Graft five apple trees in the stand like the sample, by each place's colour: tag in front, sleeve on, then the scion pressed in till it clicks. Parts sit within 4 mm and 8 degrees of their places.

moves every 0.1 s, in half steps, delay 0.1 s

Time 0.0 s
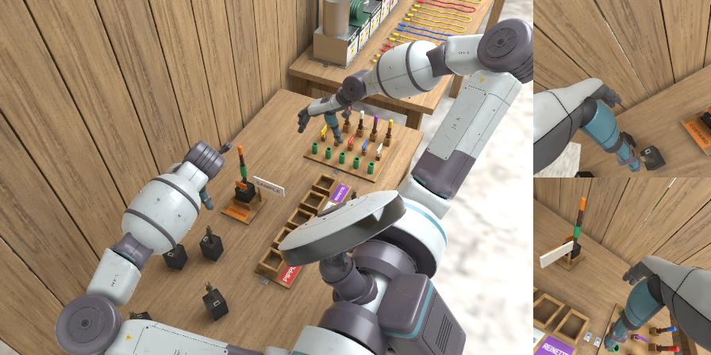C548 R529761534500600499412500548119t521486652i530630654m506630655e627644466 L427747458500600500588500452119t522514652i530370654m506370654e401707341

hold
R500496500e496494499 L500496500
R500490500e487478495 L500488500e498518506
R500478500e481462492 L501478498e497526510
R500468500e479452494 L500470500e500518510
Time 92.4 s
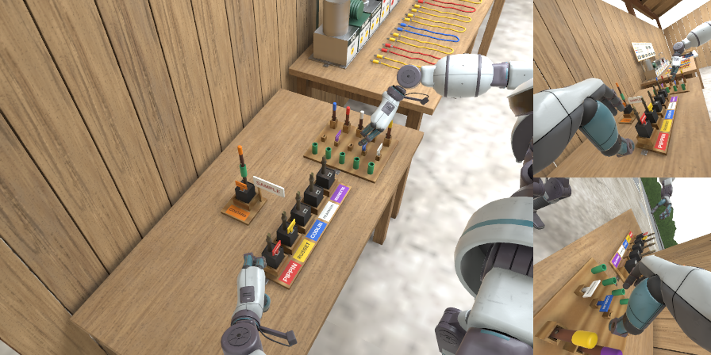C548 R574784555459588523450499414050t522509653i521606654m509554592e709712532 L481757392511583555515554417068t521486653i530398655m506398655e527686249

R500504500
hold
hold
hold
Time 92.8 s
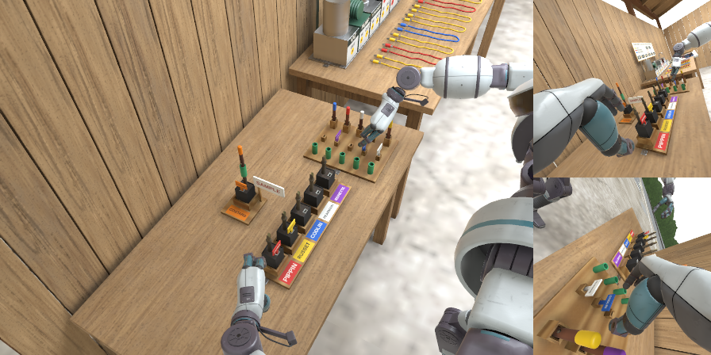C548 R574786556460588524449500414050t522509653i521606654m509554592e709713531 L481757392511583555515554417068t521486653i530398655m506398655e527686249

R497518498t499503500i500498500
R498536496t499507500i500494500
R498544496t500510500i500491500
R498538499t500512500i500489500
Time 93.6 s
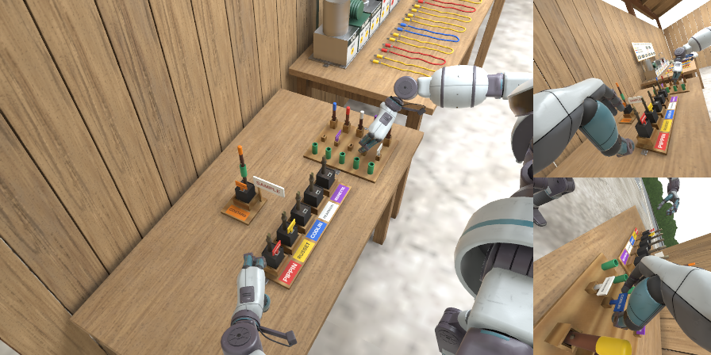C548 R573796555460588524449500414026t521526653i522590655m509554592e707719529 L481757392511583555515554417068t521486653i530398655m506398655e527686249

hold
Rt501504499i501491499m500500497
R500498500t502511498i502487498m500499496
R500488500t502513498
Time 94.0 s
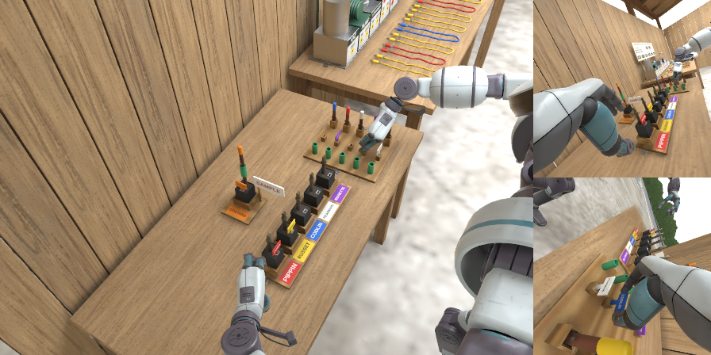C548 R573796555460588524449500414026t521525653i522588655m509554592e707719529 L481757392511583555515554417068t521486653i530398655m506398655e527686249

R500476500t501515497i502486497m500500496
R500464500m500500496
R500454497m500500496
R496442482m500500496
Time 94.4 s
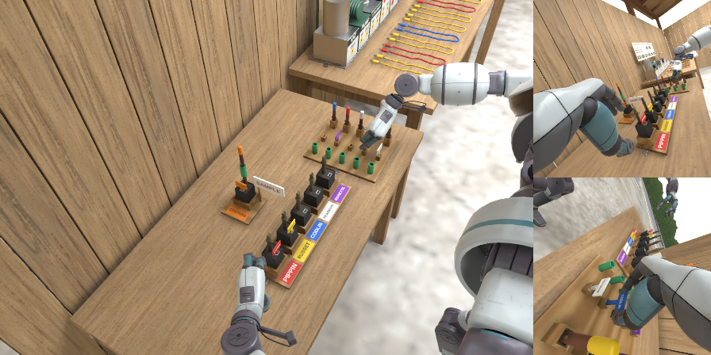C548 R573791555460588524449500414024t521526653i522587655m509554586e708717530 L481757392511583555515554417068t521486653i530398655m506398655e527686249

R492430461
R489424433500500503500m500500496
R485424409e517446511
R483428395
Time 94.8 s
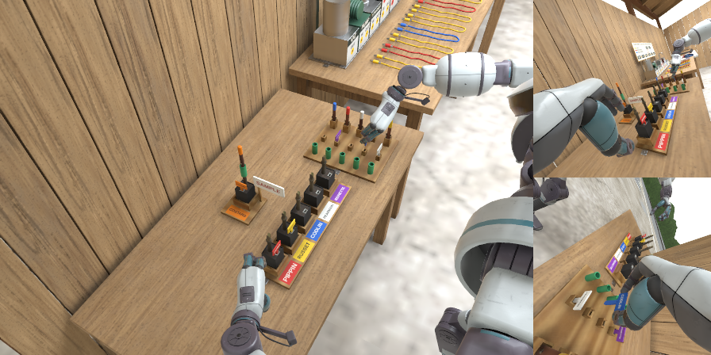C548 R572777547459588524449500414024t521526653i522587655m509554582e711708532 L481757392511583555515554417068t521486653i530398655m506398655e527686249

R479430394499498502500m500502498
R473438392
R467446390498498503500
R451466391
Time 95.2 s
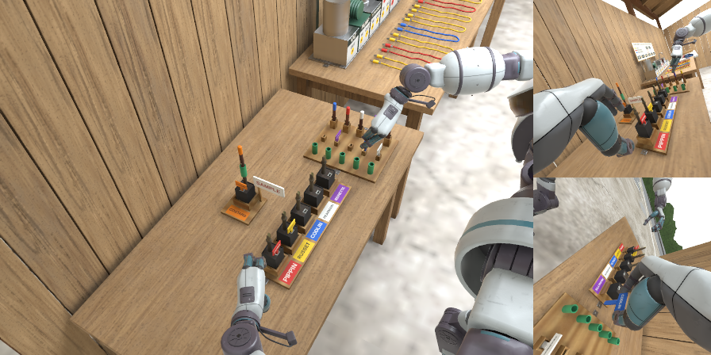C548 R568762524459588525449500414024t521526653i522587655m509555579e712702534 L481757392511583555515554417068t521486653i530398655m506398655e527686249

R437482392499498502500
R426496394499498502500
R419502399499498502500
R411512410499498502500
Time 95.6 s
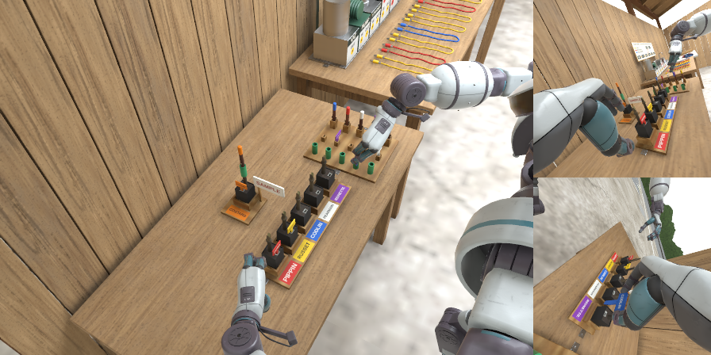C548 R553757498457587524450499413024t521526653i522587655m509555579e692725533 L481757392511583555515553417068t521486653i530398655m506398655e527686249

R401518422
R395526433
R393532439500498503500
R398536445
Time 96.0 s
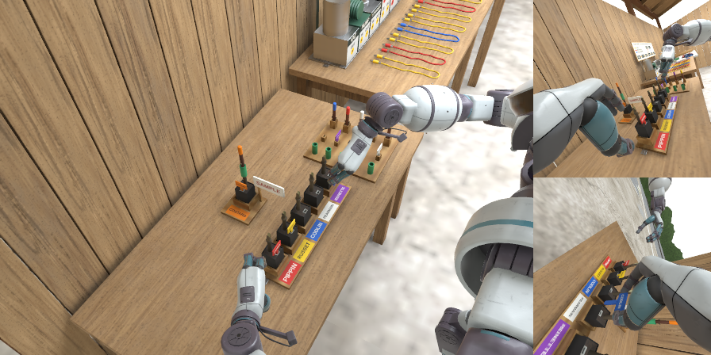C548 R531762482457587523451499413024t521526653i522587655m509555579e665743527 L481757392511583555515553417068t521486653i530398655m506398655e527686249

R407538453
R432538467
R459536481
R483528492
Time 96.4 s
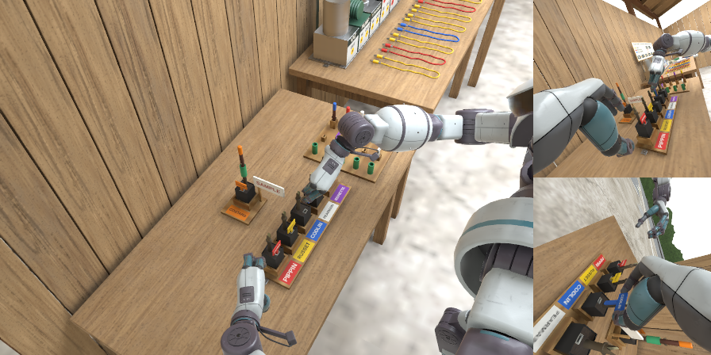C548 R515768474456587523452499412024t521526653i522587655m509555579e651750521 L481757392511583555515553417068t521486653i530398655m506398655e527686249

R497518500
R502510501
R502506501
hold
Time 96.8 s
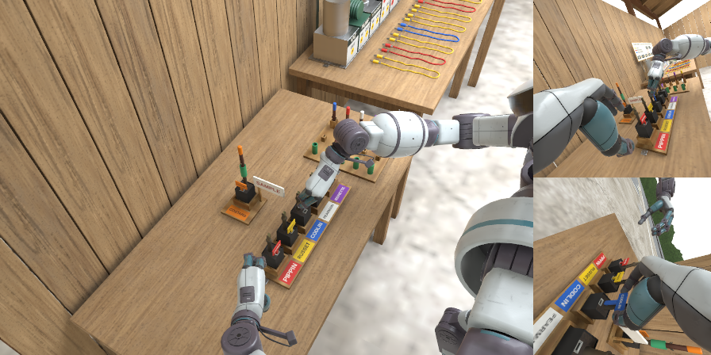C548 R513773473456587523452498412024t521526653i522587655m509555579e650752519 L481757392511583555515554417068t521486653i530398655m506398655e527686249

hold
hold
R501508498t502514498
R502516497497498500500
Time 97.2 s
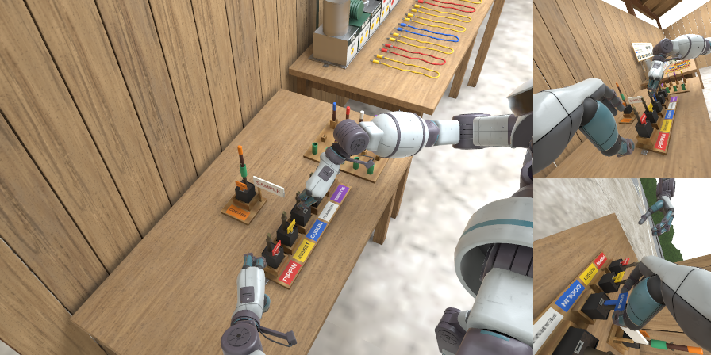C548 R513773473456587523452498412024t521526653i522587655m509555579e650752519 L481757392511583555515554417068t521486653i530398655m506398655e527686249

R502524497
R500526500
R500528500
R500524500
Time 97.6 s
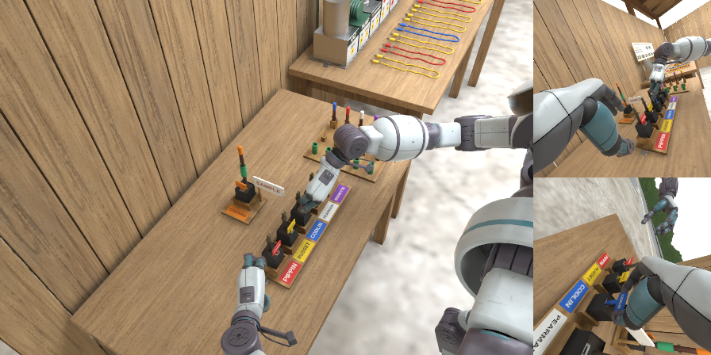C548 R513778473455587521452497412025t522526653i522587655m509555579e651753518 L481757392511583555515554417068t521486653i530398655m506398655e527686249

R501520498
R500514500
R500508500
hold
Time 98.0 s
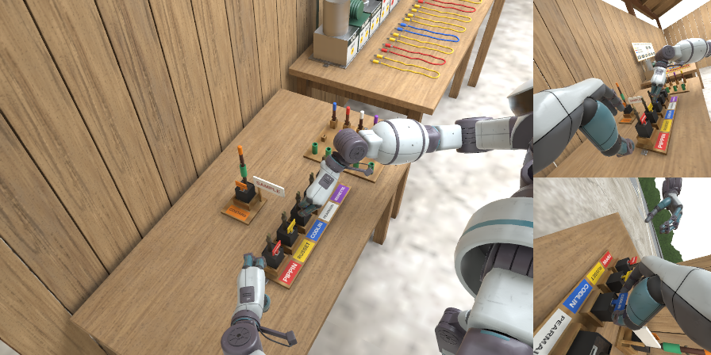C548 R513782472455587521452497412025t522526653i522587655m509555579e652754517 L481757392511583555515554417068t521486653i530398655m506398655e527686249

hold
hold
R499500502t501507499i501493499
Rt501500500i500499500
Rt500499500i500501500
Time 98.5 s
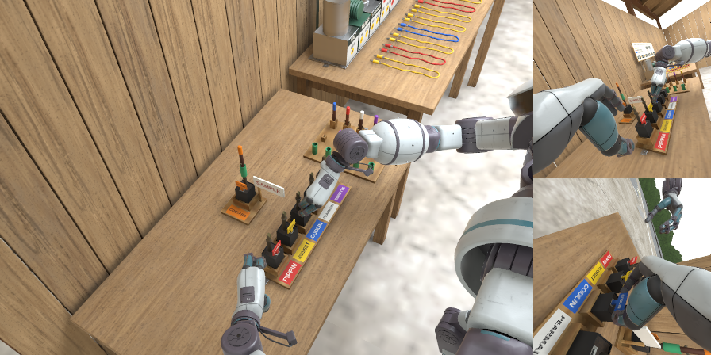C548 R513782472455587521452497412025t522526653i522587655m509555579e652754517 L481757392511583555515554417068t521486653i530398655m506398655e527686249

hold
Rt500499500i500501500
Ri500501500
Rt500495500i499505500m500500501
R500498500t500492500i499510500m500499506
Rt500490500i500511500m500500507
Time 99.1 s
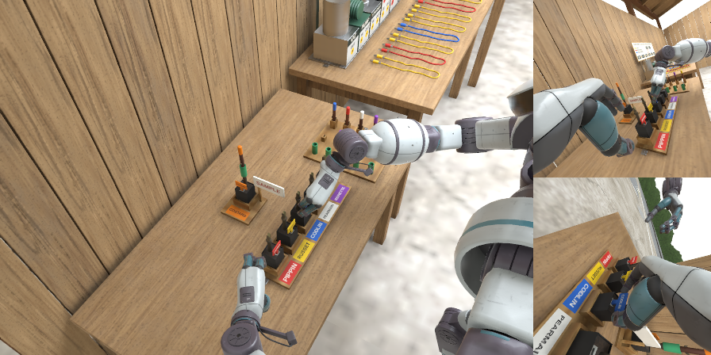C548 R513782472455587521452497412031t522522653i522592655m509555579e652754517 L481757392511583555515554417068t521486653i530398655m506398655e527686249

R500496500t500489500i500511500m500500507
R500486500i500508500m500500507
R502472501m500500506
R513454505m500500505
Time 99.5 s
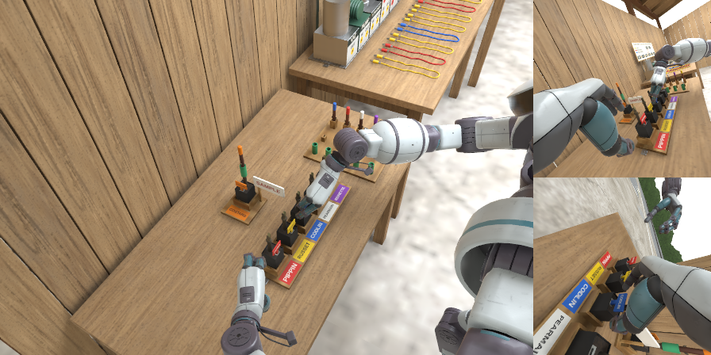C548 R513780472455587521452497412047t522511653i521604655m509555587e652754517 L481757392511583555515554417068t521486653i530398655m506398655e527686249

R533446510
R568462523
R603486537501502498500
R621504544
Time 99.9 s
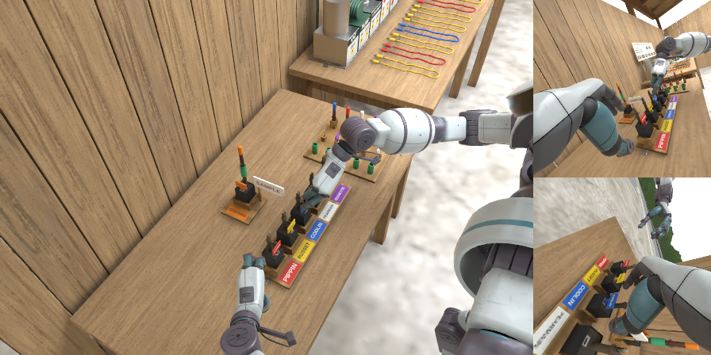C548 R523771476455587522452497412050t522510653i521606655m509555592e665747524 L481757392511582555515554417068t521486653i530398655m506398655e527686249

R618506547
R615510552500500497500
R607508561e625412522
R599506575500502497500
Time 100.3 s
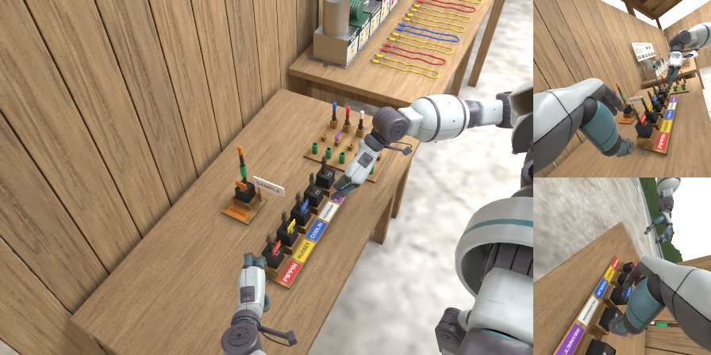C548 R548772486456587523451498413050t522510653i521606655m509555592e693731529 L482757392511582555515554417068t521486653i530398655m506398655e527686249

R593504586
R588502592
R582504597501500498500
R568508604
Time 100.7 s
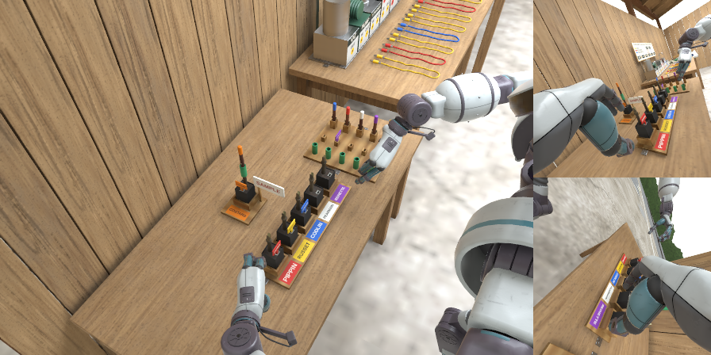C548 R566773502457587523451498413050t522510653i521606655m509555592e709711532 L481757392511582555515554417068t521486653i530398655m506398655e527686249

R556512610500502497500
R547516615501502496500
R541520616
R536524610501502498500
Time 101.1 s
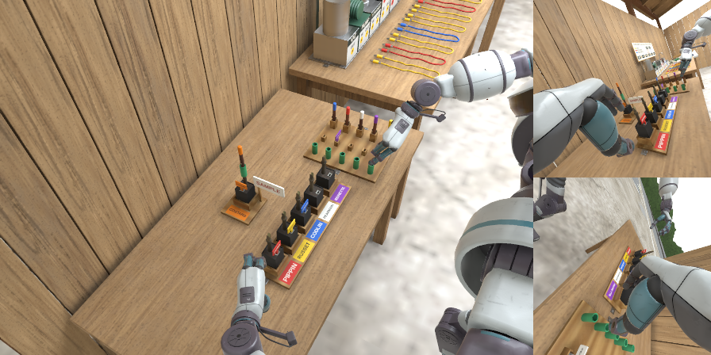C548 R580776528459588524450500413050t522510653i521606655m509555592e718688534 L481757392511582555515554417068t521486653i530398655m506398655e527686249

R531528600
R524532573
R514532544
R506526518
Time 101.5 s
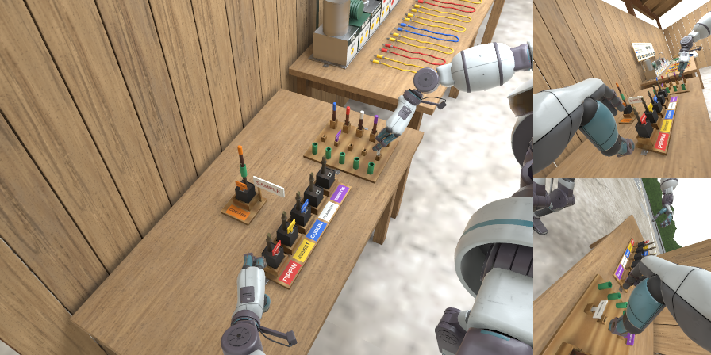C548 R586782547459588524449499414050t522510653i521606655m509555592e718690533 L481757392511583555515554417068t521486653i530398655m506398655e527686249

R502516504
R500508500
R500504500
hold
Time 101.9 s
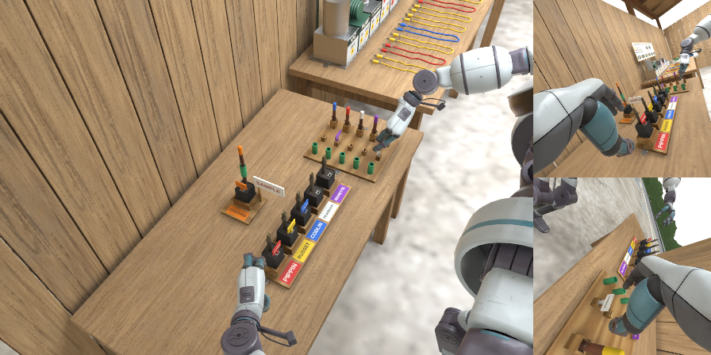C548 R587785548459588524449500414050t522510653i521606655m509555592e718692533 L481757392511583555515554417068t521486653i530398655m506398655e527686249

hold
hold
R500518497498500499500t500504500i500498500
R498536496t500508500i500494500
R498546496t500511500i500491500
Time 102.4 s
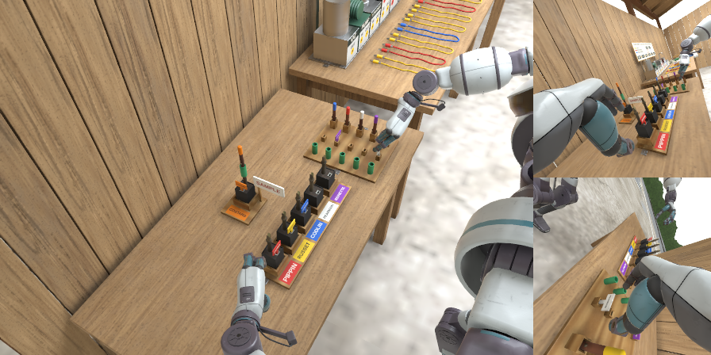C548 R587786548460588524449500414050t522510653i521606655m509555592e718693533 L481757392511583555515554417068t521486653i530398655m506398655e527686249

R498540499t500512500i500489500
R500530500t500510500i501489500
R500518500t500509500i501489500
Rt500507500i501494500
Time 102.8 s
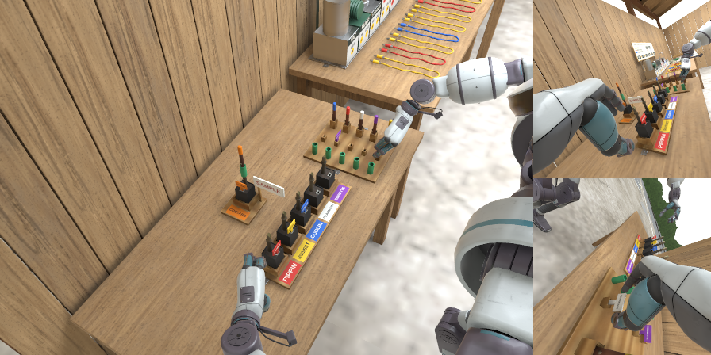C548 R586795548460588524449500414029t522524653i522592655m509555592e717702531 L481757392511583555515554417068t521486653i530398655m506398655e527686249

Rt500497500i501495500
Rt501502499i501494499
Rt501507498i501489498m500500496
R500498500t501515497i501487497
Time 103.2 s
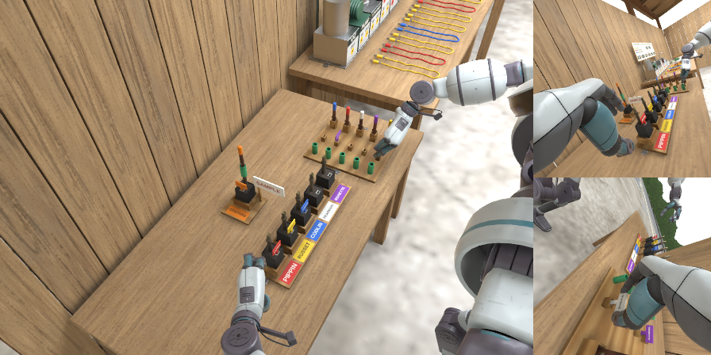C548 R586796547460588524449500414026t522524653i523587655m509555592e717702531 L481757392511583555515554417068t521486653i530398655m506398655e527686249

R500488500
R500476500t501515498i502486497m500500496
R500464500m500500496
R497456498m500500496
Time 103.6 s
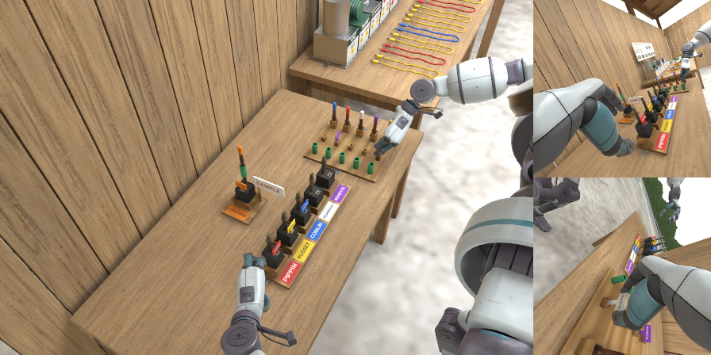C548 R586793548460588524449500414025t522526653i522587655m509555588e717700531 L481757392511583555515554417068t521486653i530398655m506398655e527686249

R487442490m500500496
R473430476
R452424457m500500496e487488510
R433428440
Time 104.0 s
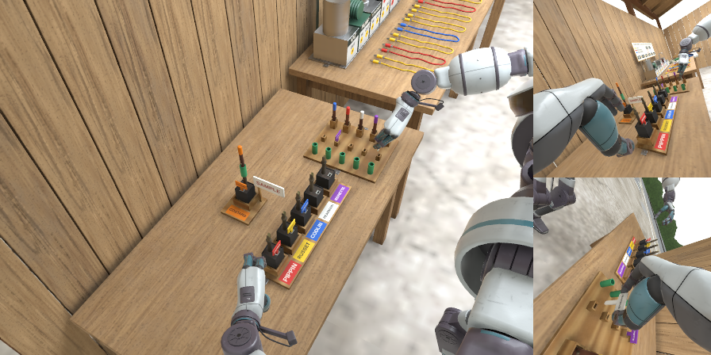C548 R584781545460588524449500414024t522526653i522587655m509555583e718693533 L481757392511583555515554417068t521486653i530398655m506398655e527686249

R422432431500498503500m500501497
R418440426499498504500
R414458422
R409476418
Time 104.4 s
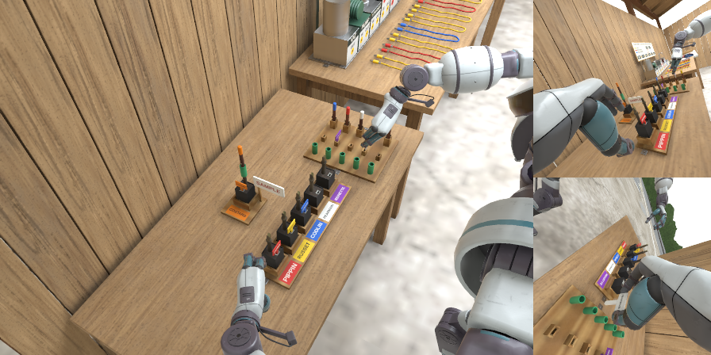C548 R568767531459588524450500414025t522526653i522587655m509556579e711701535 L481757392511583555515554417068t521486653i530398655m506398655e527686249

R406490416
R406500416500500503500e407584496
R407508414
R409512416500498503500
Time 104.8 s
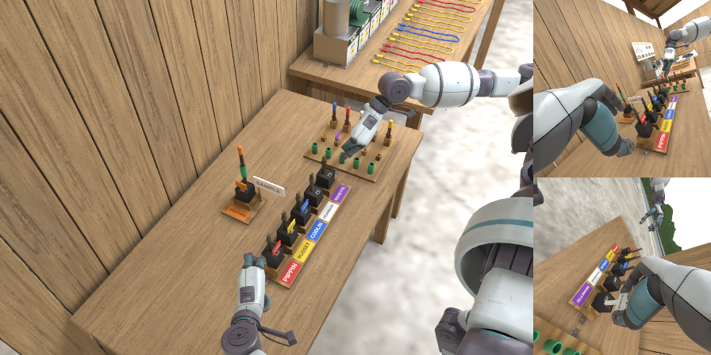C548 R548764514458588524450499414025t522526653i522587655m509556579e692721535 L481757392511583555515553417068t521486653i530398655m506398655e527686249

R413520419
R422524428
R444528446
R466530468
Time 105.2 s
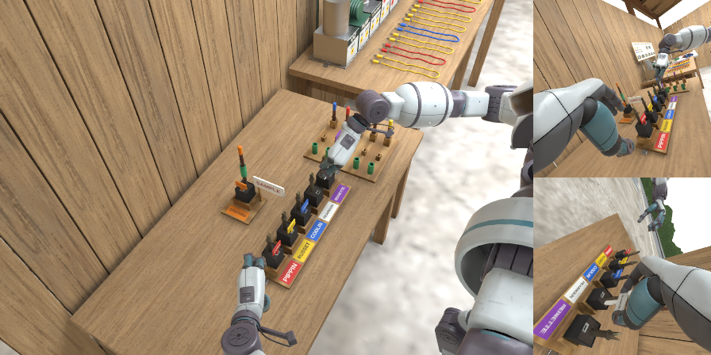C548 R527768495457587523451499413025t522526653i522587655m509556579e668738530 L481757392511583555515553417068t521486653i530398655m506398655e527686249

R487524487500500503500
R498516496
hold
R502506501
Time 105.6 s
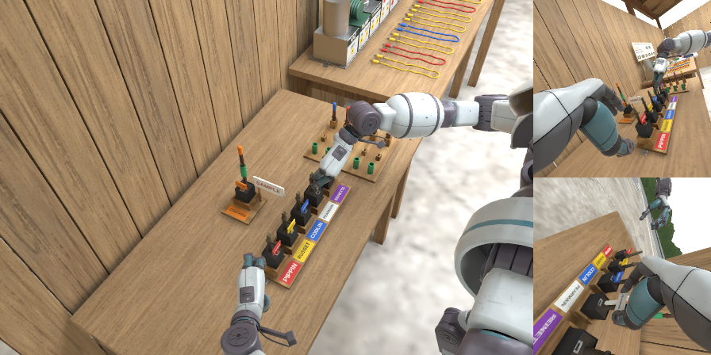C548 R524772492456587524450499413025t522526653i522587655m509556579e666741528 L481757392511583555515554417068t521486653i530398655m506398655e527686249

R500504500
hold
hold
hold
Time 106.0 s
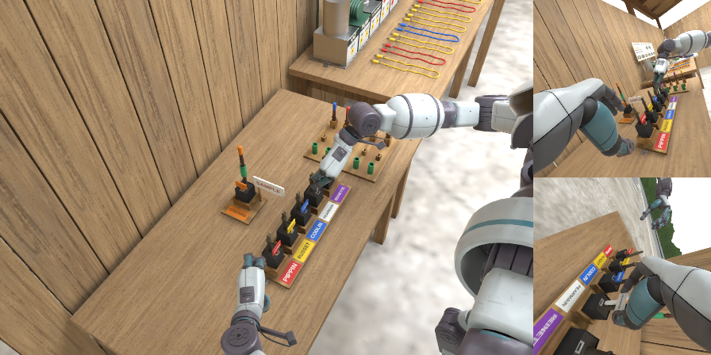C548 R524773492456587524451499413025t522526653i522587655m509556579e667741528 L481757392511583555515554417068t521486653i530398655m506398655e527686249

R500506497500500497500
R498514493
R499524494500502497500
R501528498
R500528500
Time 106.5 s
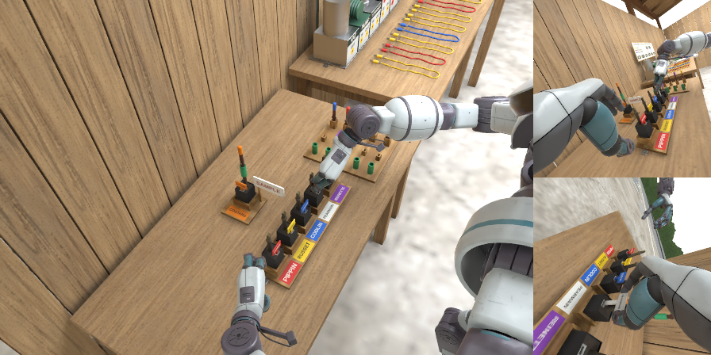C548 R524777492458588524450499413025t522526653i522587655m509556579e666743527 L481757392511583555515554417068t521486653i530398655m506398655e527686249

R500526500
R500522500
R500516500
hold
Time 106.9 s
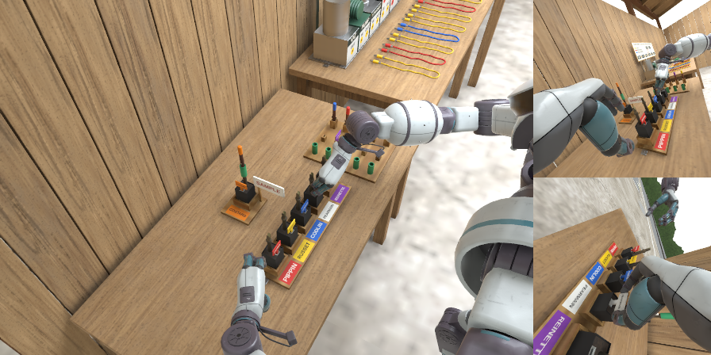C548 R524781492458588524450499414025t522526653i522587655m509556579e667744526 L481757392511583555515554417068t521486653i530398655m506398655e527686249

hold
Rt501511498i502489498
R500500500t500504499i500496499
Rt500499500i500501500
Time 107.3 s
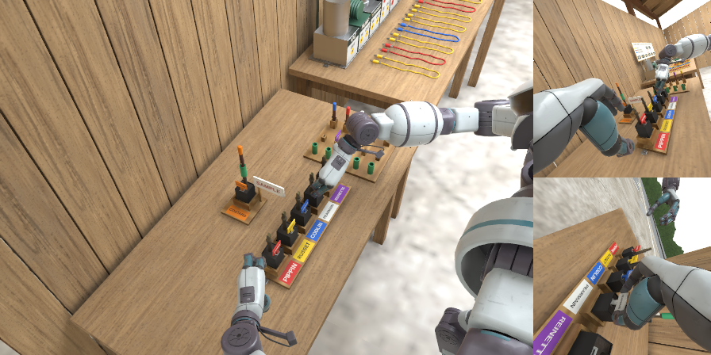C548 R524782492458588524450499414025t522526653i522587655m509556579e667744526 L481757392511583555515554417068t521486653i530398655m506398655e527686249

hold
Rt500499500i500501500
Rt500499500
Rt500497500i499503500
Rt500493500i499508500m500499504
Rt500491500i499511500m500500507
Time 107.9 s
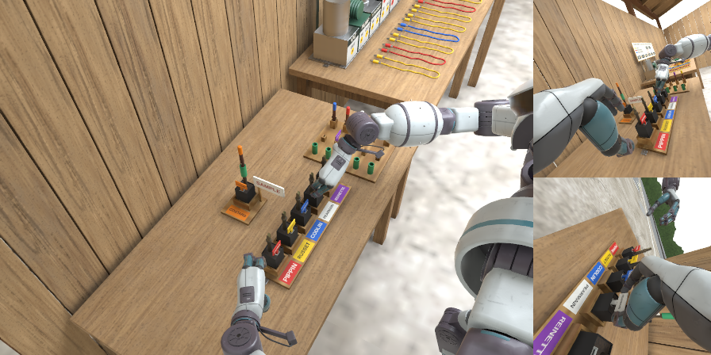C548 R524782492458588524450499414029t521523653i522590655m509556579e667744526 L481757392511583555515554417068t521486653i530398655m506398655e527686249

R500496500t500490500i500511500m500500507
R500486500t500490500i500510500m499500508
R502472501t500494500m499499506
R510452500m500499506
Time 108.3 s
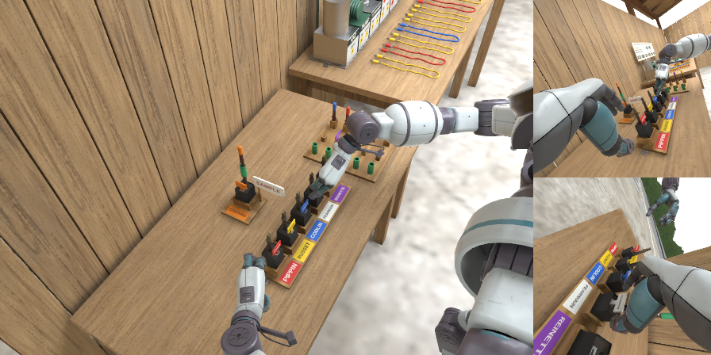C548 R524781492458588524450499414046t521513653i521602655m509555587e667744526 L481757392511583555515554417068t521486653i530398655m506398655e527686249

R525440504
R562456515m500500502
R597484528
R600502558
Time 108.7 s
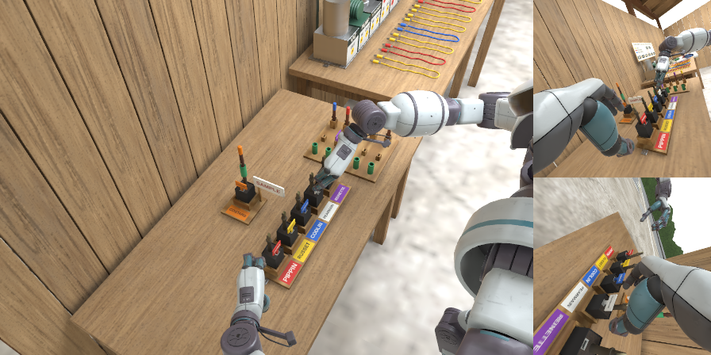C548 R531771493458588524450499414050t521509653i521606655m509554593e672738529 L481757392511582555515554417068t521486653i530398655m506398655e527686249

R580506586
R556506607500500497500
R541508616
R534508618
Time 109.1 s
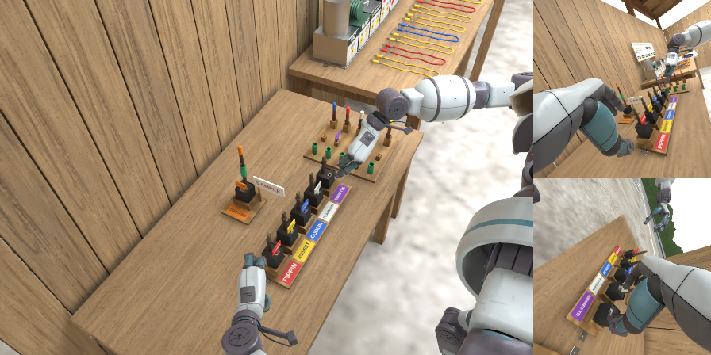C548 R549771509458588524450499414050t521509653i521606655m508555593e693723533 L482757392511582555515554417068t521486653i530398655m506398655e527686249

R533508620
R525510621
R512512621
R493518619501502498500
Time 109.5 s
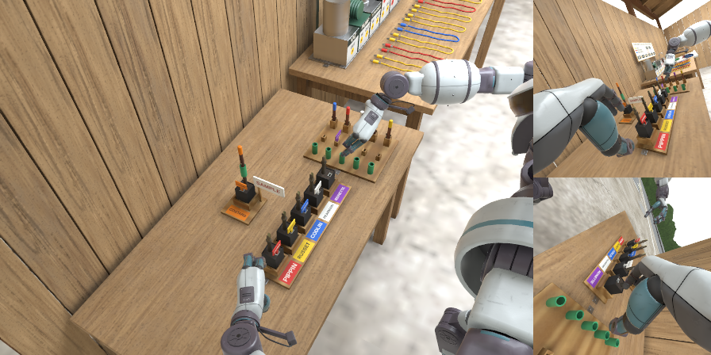C548 R555773535459588523450499413050t521509653i521606655m508555593e699716535 L481757392511583555515554417068t521486653i530398655m506398655e527686249

R480522616
R473528609
R473532596
R481534566
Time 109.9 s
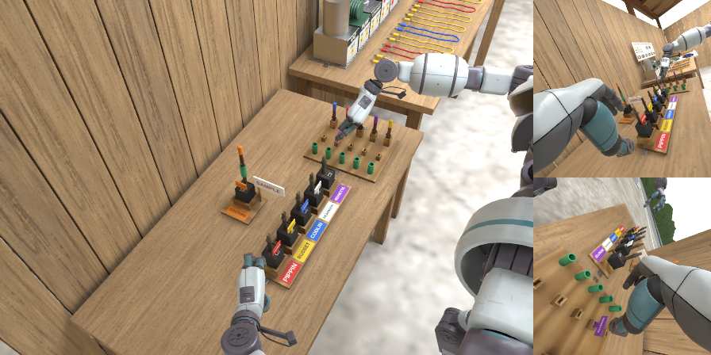C548 R552778562459588523450499414050t521509653i521606655m508555593e686724535 L481757392511583555515554417068t521486653i530398655m506398655e527686249

R490534538
R495526516
R499518504
R498508499
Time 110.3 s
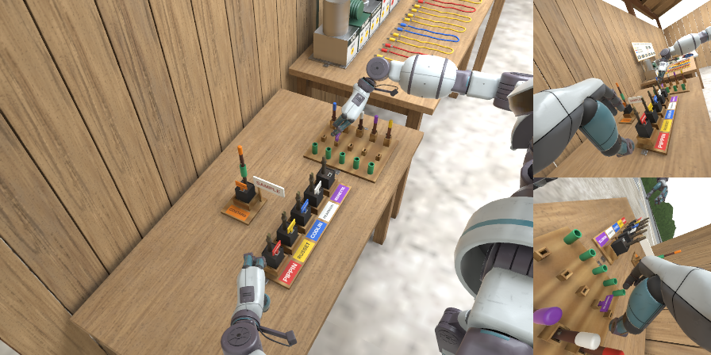C548 R550784570459588523449500414050t521509653i521606655m508555593e682726535 L481757392511583555515553417068t521486653i530398655m506398655e527686249

R498506499501500498500
hold
R500500500
hold
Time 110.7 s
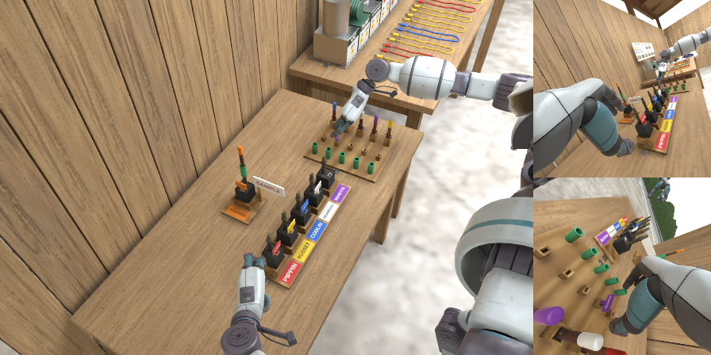C548 R550786570460588524449501414050t521509653i521606655m508555593e682727534 L481757392511583555515554417068t521486653i530398655m506398655e527686249

hold
R500516497t500502500i500499500
R498532499t500506500i500496500e495508496
R498542499t500509500i500492500e494512495
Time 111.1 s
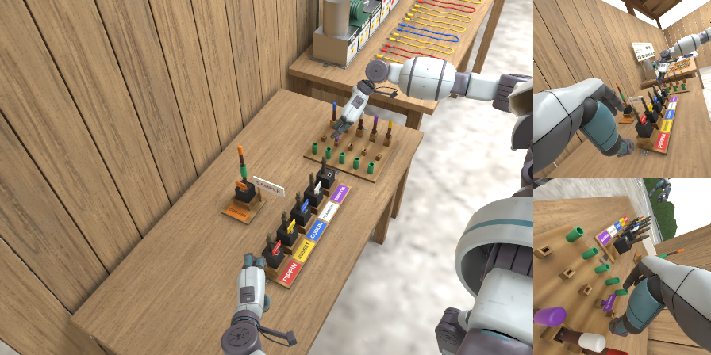C548 R550788569460588524449501414049t521510653i521605655m508555593e682727534 L481757392511583555515554417068t521486653i530398655m506398655e527686249

R499538502t500511500i500490500e495514493
R501532498t500511500i500489500e498514493
R501518498t500510500i501489500e498506496
Rt500509500i501494500
